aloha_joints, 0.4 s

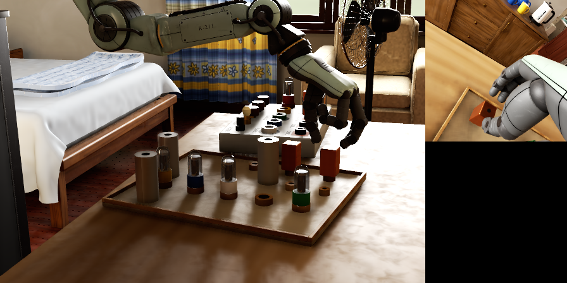R joints 7 29 72 -3 -65 4, 775 -76 98, 0 0 -100, 98 -19 0, 41, tips 19 26 149, 31 86 150, 8 86 150, -13 48 80. Torso joints 737. Camera 911 -1252 433, -29 91 -28, 95 30 -2
[0.125, 0.515, 1.255, -0.045, -1.126, 0.072, 0.35, 0.019, 0.026, 0.149, 0.031, 0.086, 0.150, 0.008, 0.086, 0.150, -0.013, 0.048, 0.080, 0.737]

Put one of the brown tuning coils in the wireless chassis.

[0.122, 0.508, 1.184, -0.056, -1.045, 0.091, 0.26, 0.019, 0.033, 0.149, 0.031, 0.082, 0.150, 0.008, 0.081, 0.150, -0.013, 0.048, 0.079, 0.737]
